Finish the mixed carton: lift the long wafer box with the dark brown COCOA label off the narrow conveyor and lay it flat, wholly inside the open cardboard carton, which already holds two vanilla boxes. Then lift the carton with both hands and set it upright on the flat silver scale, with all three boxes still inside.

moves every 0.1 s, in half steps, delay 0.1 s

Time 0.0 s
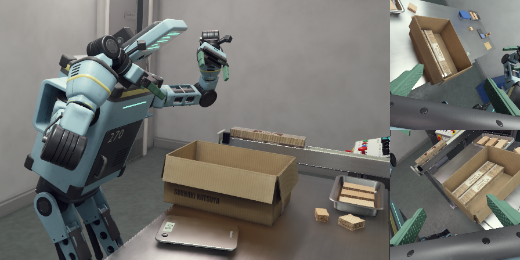C513 R471552608564557552556512418110e422581532 L523543693507555417417457464110e517577782

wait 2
L508502500500498500500
L518506498501496499500e495494506
L530512497503492500500e489494515
L541516500503488500500e487494518
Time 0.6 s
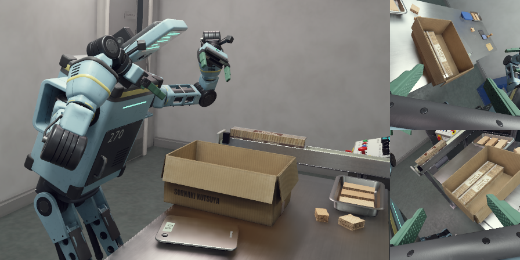C513 R471552608564557552556512418110e422581532 L526544693509556418418457462110e517577782

L554520500504486498500e485494519
L565526506506484497500e482488519
L576534512507480495500e477488525
L585544523508476497500e473492530
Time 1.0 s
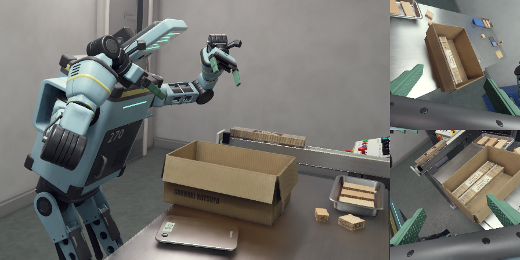C513 R471552608564557552556512418110e422581532 L538550694519559421422460451110e514575786

L591550534510474495500e470488530
L594558545511474494500e469488528
L596566558512474492500e466494531
L594574572515472492500e463496531
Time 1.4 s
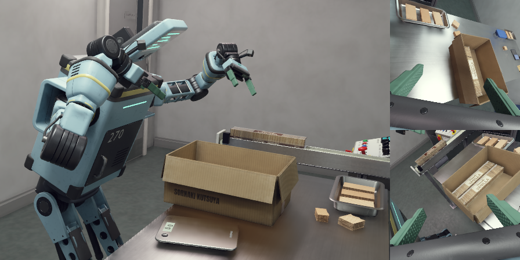C513 R471552608564557552556512418110e422581532 L558561702535563431432467435110e508573792

L587578585517472494500e462496530
L579576594517474494500e460494532
L570584602520476493500e460500529
L557580604520478493500e463504526
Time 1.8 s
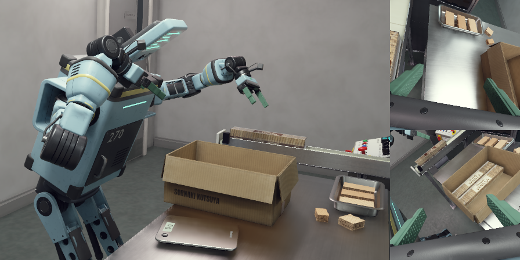C513 R471552608564557552556512418110e422581532 L576579721550569448445479419110e499572798

L546576604518480495500e461502524
L536572597515482498500
L524566590515486498500
L516558577514488499500
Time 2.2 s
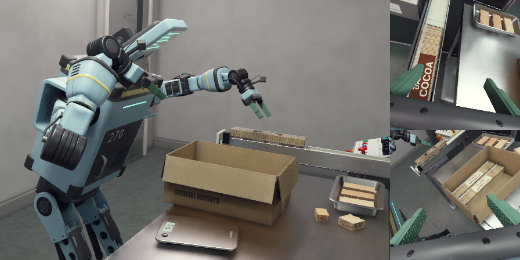C513 R471552608564557552556512418110e422581532 L586595743558573465456492411110e492573803

L510544563511490499500
L505534548508494500500e485504508
L501522528506496500500e489506506
L501510514e496504504
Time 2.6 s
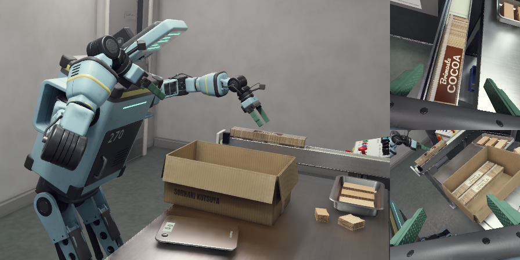C513 R471552608563557552556512418110e422581532 L587604755560576474461499408110e487573806

Le499500501
hold
hold
L501500499500500500494
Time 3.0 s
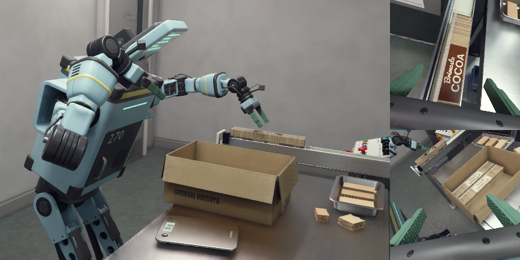C513 R471552608564557552556512418110e423581532 L587605756561576475462500408110e486573806

L504506498502500504500
L507516498503500508483
L514534497505500510500
L521548495506500511483
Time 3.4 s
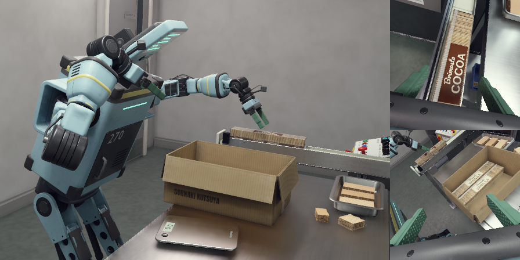C513 R471552608564557552556512418110e423581532 L588607756558578476462500408087e488574805

L525552493
L524550492501500501494
L515540495
L510526495
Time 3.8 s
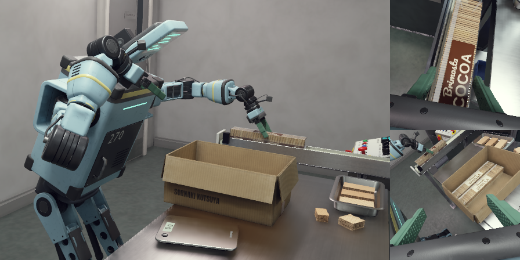C513 R471552608564557552556512418110e423581532 L593618755554581478462500408067e494576802

L506512497
L501504499
hold
hold
L500500500500500500497
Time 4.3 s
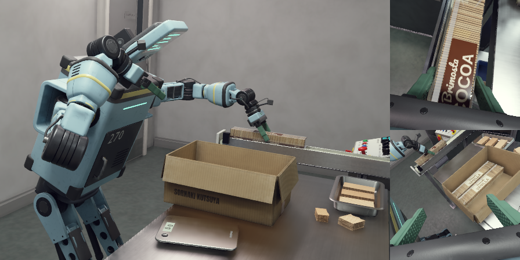C513 R471552608564557552556512418110e423581532 L594621754554581478462501408067e495577801

L500500500500500500496
L500500500500500500497
hold
L500500500500500500497
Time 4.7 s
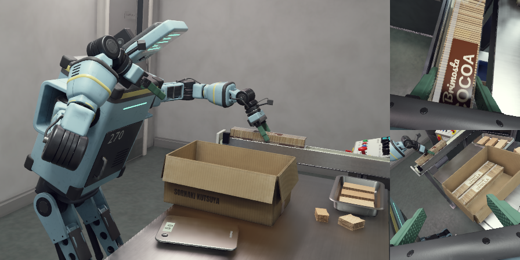C513 R471552608564557552556512418110e423581532 L594621754554581478462501408061e495577801

hold
hold
L500500500499500501497
hold
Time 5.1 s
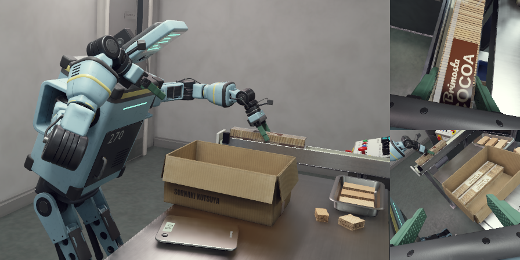C513 R471552608564557552556512418110e423581532 L594621754554581478462500408058e495577801

hold
L500484500
L501466499
L501434496
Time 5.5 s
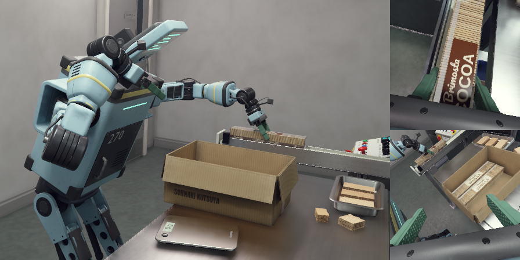C513 R471552608564557552556512418110e423581532 L594618754554581478462500408058e495577801

L495412490
L487400472501500499500
L480408454
L473420435
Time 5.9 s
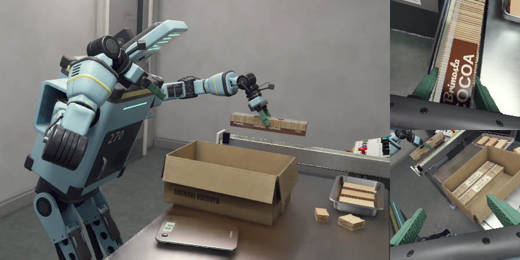C513 R471552608564557552556512418110e423581532 L593600750554581478462500408058e497575800

L469436421
L466460410e534490474
L463482401500502500500e534490472
L461496400
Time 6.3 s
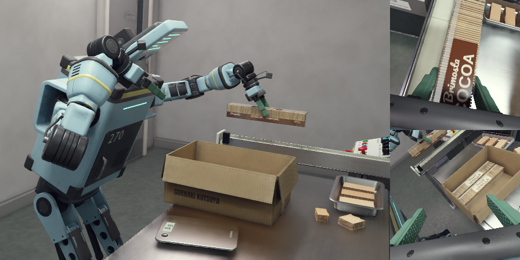C513 R471552608563557552556512418110e423581532 L586589732554581478462500408058e504573795

L461502400
L460502398
L458498397
L460498398500502500500e547494445
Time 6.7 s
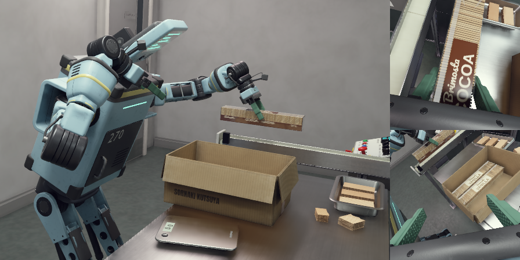C513 R471552608564557552556512418110e422581532 L577589710554581478461500408058e513573787

L460500398e547490440
L460502398e548490430
L460500398
L461500400500502500500
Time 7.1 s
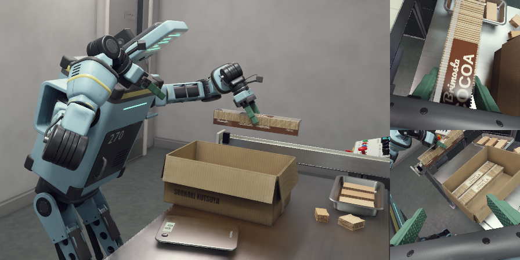C513 R471552608564557552556512418110e423581532 L569589688554581477461500408058e523572773

L460500398
L460500398
L460500398
L461500400e520482401
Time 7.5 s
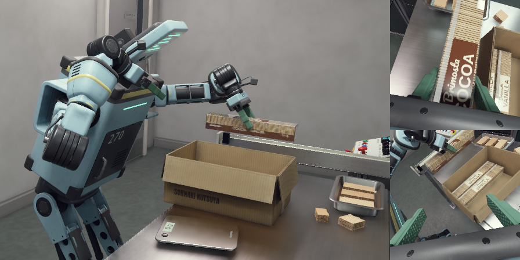C513 R471552608564557552556512418110e423581532 L560589666554581477460500408058e532570754

L460502398500502500500
L458500397
L458500397
L461498397
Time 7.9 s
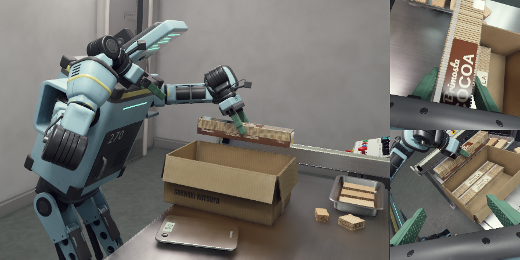C513 R471552608564557552556512418110e423581532 L552590644553581477460500409058e535567732

L461500400
L459500400
L459500400497502500500
L463500404
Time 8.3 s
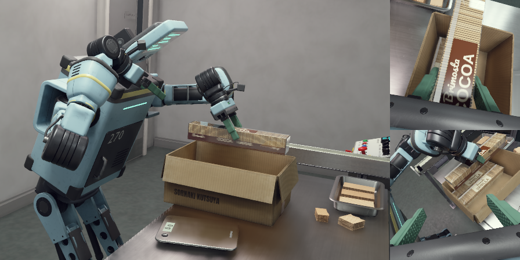C513 R471552608564557552556512418110e423581532 L543590621553581477460500409058e532565709

L466500412500502500500
L474500433
L481498456
L492498479
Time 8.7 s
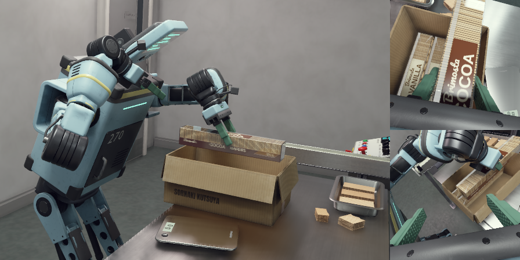C513 R471552608564557552556512418110e423581532 L537590605553582477459501409058e526564692

hold
hold
hold
L497510500
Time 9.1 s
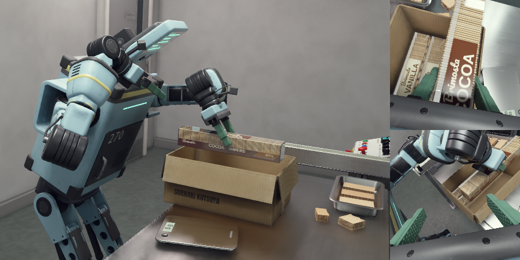C513 R471552608564557552556512418110e423581532 L536590603553581476459500409058e524563689

L494526500
L493552502
L493572502500502503500
L496580502
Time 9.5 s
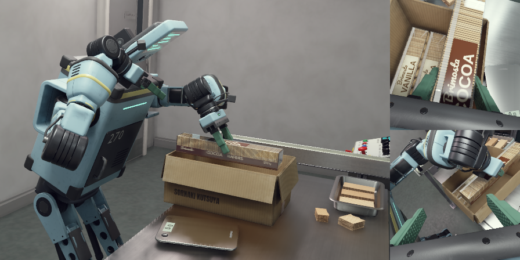C513 R471552608564557552556512418110e423581532 L535598603553581476458500409058e525567690

L499582501
L500580500
L499578499
L497570497
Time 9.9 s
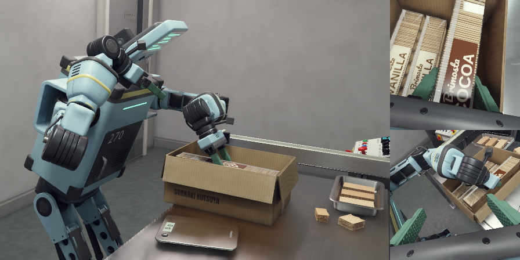C513 R471552608564557552556512418110e423581532 L535616603552582476458500409058e526577691

L497562494
L495554493
L497548494
L498538496e496512496
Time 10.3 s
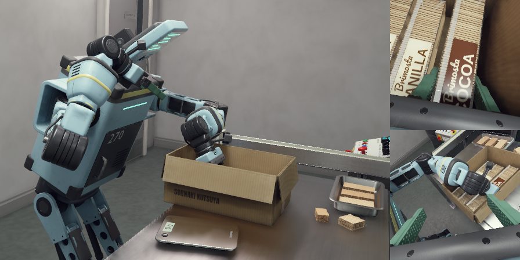C513 R471552608564557552556512418110e423581532 L534630602552582476458500409058e525584690

L499530499
L499522499
L497518500
L500506500
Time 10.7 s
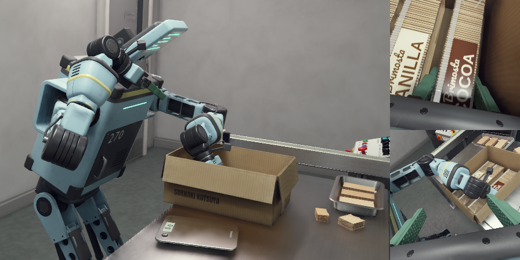C513 R471552608564557552556512418110e422581532 L534636602552582475458499409058e525587690

L500502500
hold
hold
L500500500500498500508
hold
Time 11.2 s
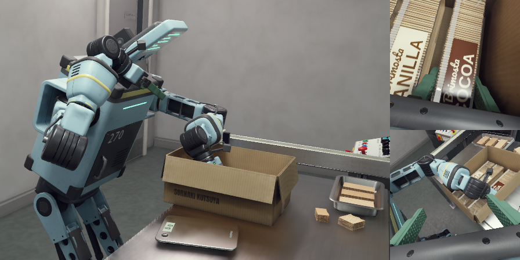C513 R471552608564557552556512418110e422581532 L534636602552582475458500409058e524588690

hold
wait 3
L501488499
L500472500
L500448503
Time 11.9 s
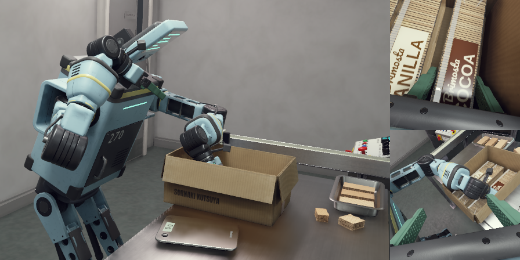C513 R471552608564557552556512418110e422581532 L534636602552582476458500409066e524587690

R501500499500500500494 L503430508
R511504497499504501500 L506414514501500499500
R524508492499510501483 L509406519
R545514484497518503500 L509402519499500499500
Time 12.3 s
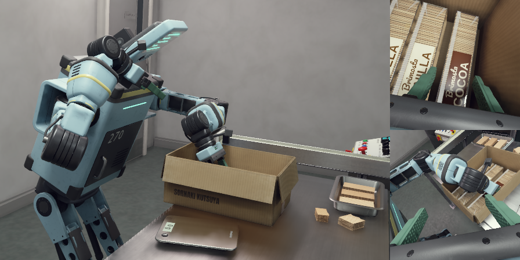C513 R472552607564557551555512417104e423581532 L535621603552582476458500409066e526580691

R561522475496526504486 L511404524499500499500
R569528471496532504500 L519418542498500496500
R572532471495536506491 L528436561498500493497
R571536473495536506500 L533466579497500492500
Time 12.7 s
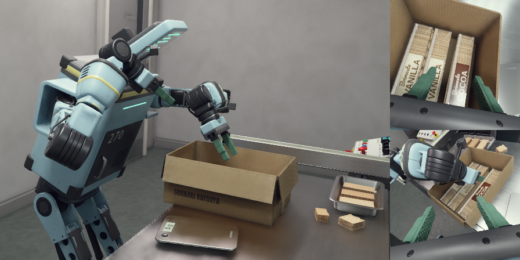C513 R484557603570560538539512409076e426580533 L537601609554580475458500409066e529570697

R568540476495536506495 L538492589495498490500
R563544476495536506500 L541506592495498490500
R558546478493536505500 L541508592498500490497e517506600
R554550479493536505500 L538508589498500490496e510506596
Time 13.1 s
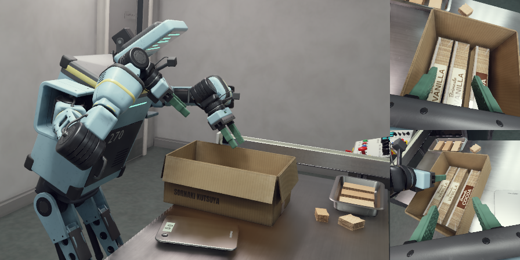C513 R499565597574565517514510401062e433580535 L545597628559576473458500409063e534570715

R550552484495536506500 L532506581497498492500e504508590
R547554484495534506500 L524506560497498494500
R547556484495534506497e536506517 L516502536498500496500
R547562484495536506497e533498514 L508502515
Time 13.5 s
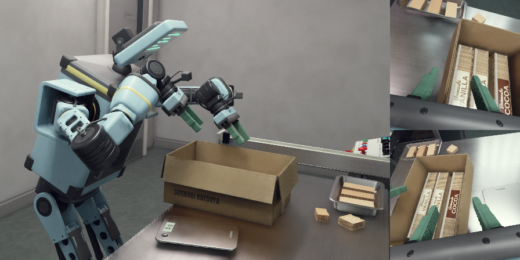C513 R510576593573568494487505401062e441582539 L552599645564571471459500409059e535571734

R547562484494534503500e531490517
R546566485494528503500e525496514
R545570487497520503500e522512517
R534558490499512501500
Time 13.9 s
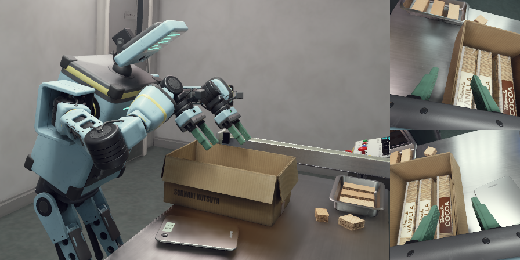C513 R521590590567570475464501407059e448581542 L553599647565570471459500409059e535572737

R520538496 L500500500
R507518498500500500500
hold
hold
